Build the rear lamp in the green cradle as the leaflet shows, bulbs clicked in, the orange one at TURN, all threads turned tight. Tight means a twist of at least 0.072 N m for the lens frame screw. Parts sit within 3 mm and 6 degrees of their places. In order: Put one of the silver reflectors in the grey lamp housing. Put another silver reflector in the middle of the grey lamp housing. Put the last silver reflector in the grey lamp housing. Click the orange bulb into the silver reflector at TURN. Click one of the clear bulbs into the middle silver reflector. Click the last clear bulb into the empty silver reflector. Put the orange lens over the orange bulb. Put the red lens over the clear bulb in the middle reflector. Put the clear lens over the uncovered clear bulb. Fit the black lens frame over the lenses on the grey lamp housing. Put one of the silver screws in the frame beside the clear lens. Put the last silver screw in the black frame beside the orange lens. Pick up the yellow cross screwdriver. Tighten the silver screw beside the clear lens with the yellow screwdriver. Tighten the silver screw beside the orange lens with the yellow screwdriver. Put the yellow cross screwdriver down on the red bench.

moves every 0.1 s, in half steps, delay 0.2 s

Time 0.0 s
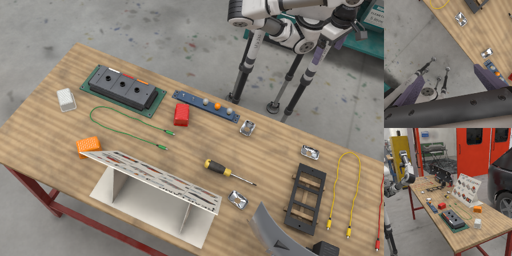C558 R633693446508599492422502438110e562686484

hold
R500496500
R500484500e500484500
R500470500e500468500
R500458500e500458500
R500448500e503454500
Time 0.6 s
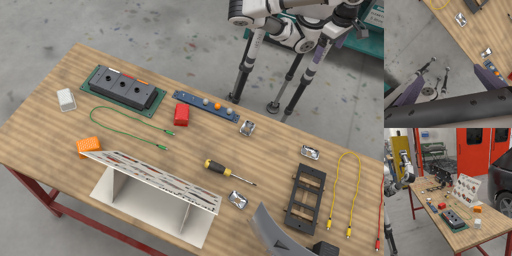C558 R633691446508599492422502438110e562684484

R500452500e503456500
R500460500e500460500
R500460500e500460500
R500460500e500460500
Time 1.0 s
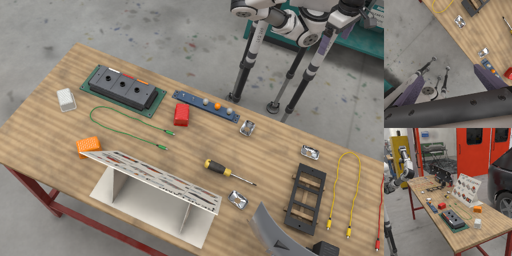C558 R633680446508599492422502438110e562675484

R501462501e500460500
R500460500e500460500
R500460500e500460500
R500464500e500462500
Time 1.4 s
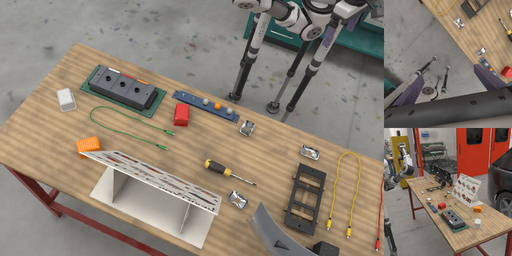C558 R634670446508599492422502438110e562664484

R500472500e497466500
R500484500e494480500
R500496500
hold
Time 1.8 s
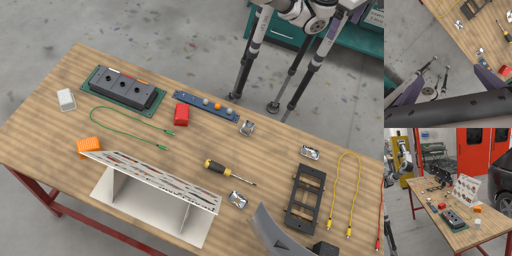C558 R634664446508599492422502438110e562658484

hold
hold
R499502499500504500477
R493508496500508500500
R488516492497514500500
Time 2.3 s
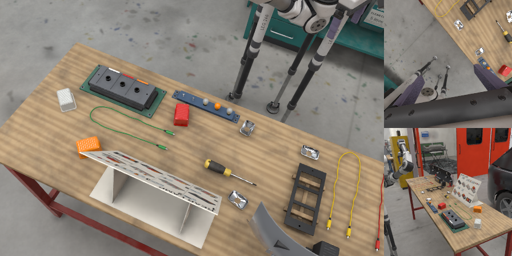C558 R634664446508599492422502438110e562657484

R481522488496522499500
R476530484496530499500
R474536482496534499500
R471536482496536499500
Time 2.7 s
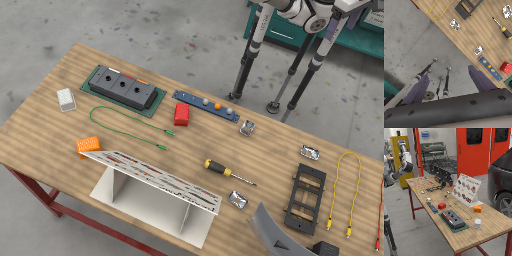C558 R631668444508599490415501447087e560658488

R471538482496536499500
R472538483496536499500
R471538482496538499500
R471538482494538500500
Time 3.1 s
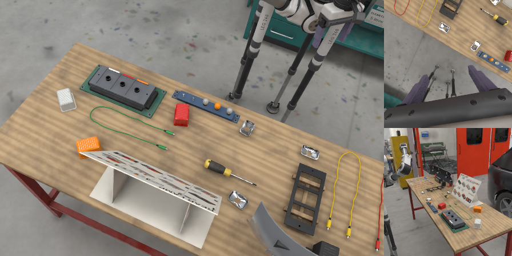C558 R624677440505599485403501474087e556662497

R472538483494536500500
R472540483496536499500
R472540483497536500500
R472540483496538502500
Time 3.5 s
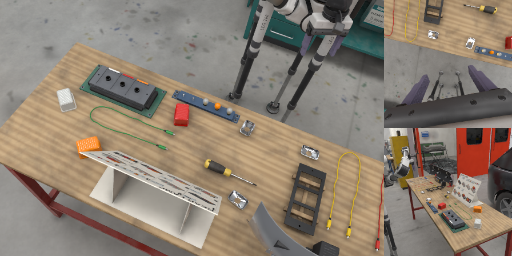C558 R619684436501598481400501499087e556662503

R474540484495538503500e495510509
R475542486495536503500e488524495
R474542484496536502500e494514500
R474542484496536502500e502498510
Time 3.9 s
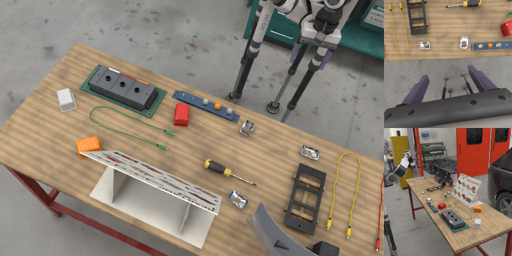C558 R613693433495598479404501527087e555663507

R474540487495536503500e505490512
R474540487495538503500e505490507
R472542486497538503500e497504492
R474542484497536503500e492518479
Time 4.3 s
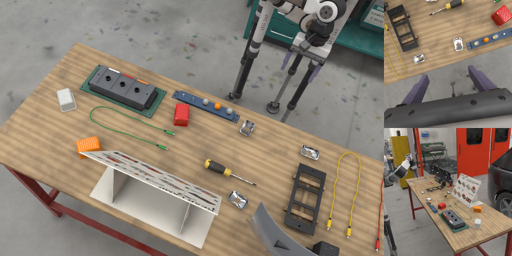C558 R607703430487597478415501552087e555664508

R475542486497536503500e495512482
R475542489496536504500
R475540489496536504500e498508482
R475542489497536503500e490526472
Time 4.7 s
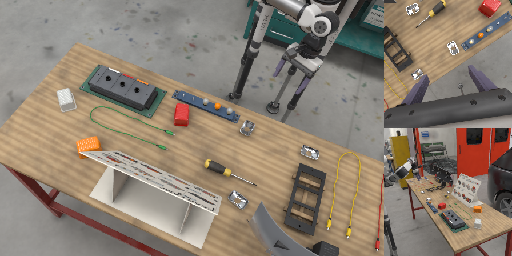C558 R601712426479596481433500574087e554666505

R474544487499536504500e493518472
R475542489499538504500
R477542490499538504500
R477542490499536504500
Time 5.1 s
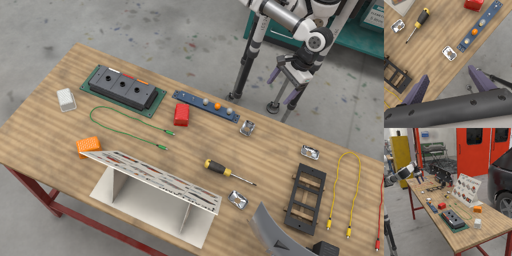C558 R595722424472595486455500590087e553669501

R477544490497536506500
R478544491499536504500
R480544490500536506500
R480544490500536506500
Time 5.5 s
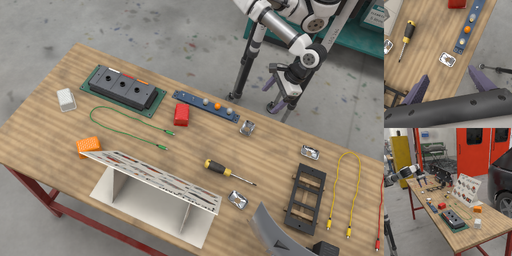C558 R590731421466594494483500598087e554668495

R478544491499538504500
R480542493500538503500
R481542491502536504500
R481544491502536504500
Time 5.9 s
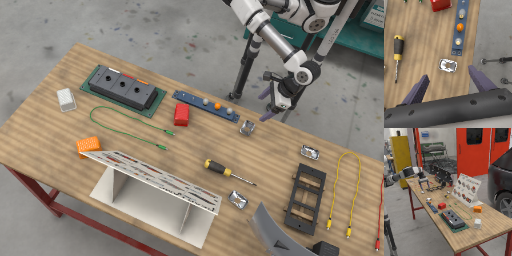C558 R586741419462593504511500599087e554670488

R480546493500536506500
R481546494502530504500
R484548497500522503500
R490544499499514501500
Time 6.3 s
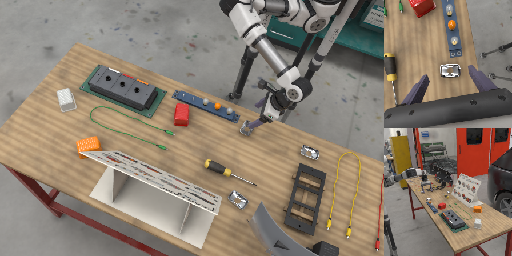C558 R581751418462591516538500593087e554674481

R493534502
R497518500
hold
R500500500
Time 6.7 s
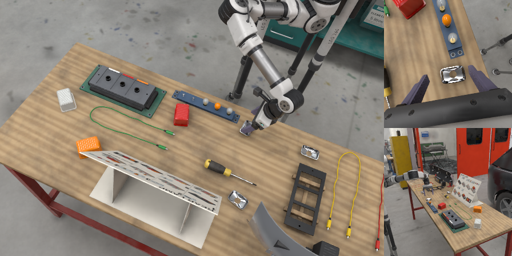C558 R579760417463591520548500587087e554679478

hold
R501500501
R510510501500504500500
R517522499500506500497e501522484
R516532501500506500500
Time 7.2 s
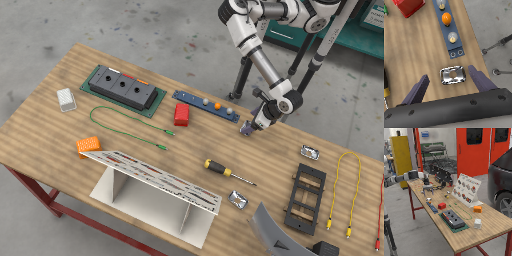C558 R579761417463591520549500587087e554680478

R510540504500506500500
R502540504500504500497
R497536503
R497528503500500500497
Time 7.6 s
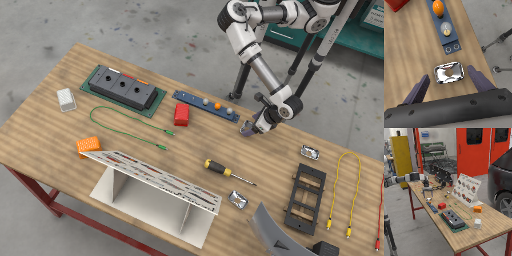C558 R581769418464591522553500585081e554686475

R499518501
hold
hold
R500500500500500500497
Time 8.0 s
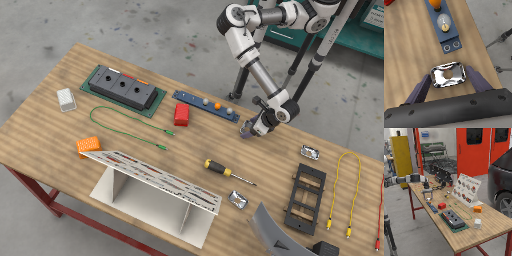C558 R581774418464591522553500585078e553688474

hold
R500500500501500499497
hold
R500500500500500500497
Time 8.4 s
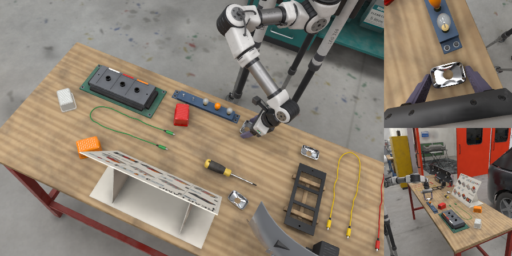C558 R581774418464591522553500585072e553688474

hold
R500500500500500500497
hold
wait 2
R497482500
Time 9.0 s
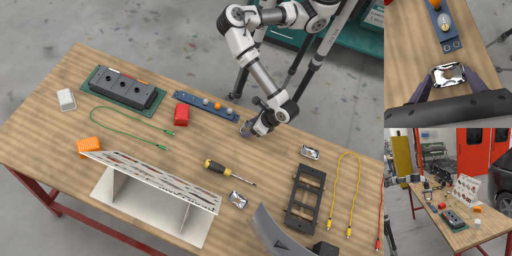C558 R581774418464591522553500585069e553688474

R493460502
R478438507500498500500
R462426512500496500500
R441430517
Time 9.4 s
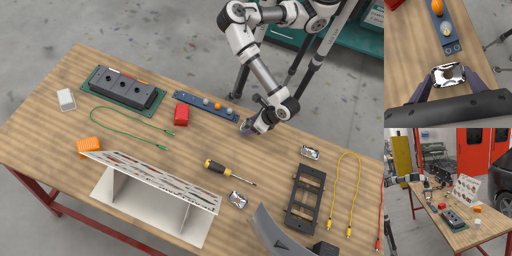C558 R580768418464591522552500585069e553685476

R427444521500496500500
R412464526
R404478529501496501500
R400482531e492494568
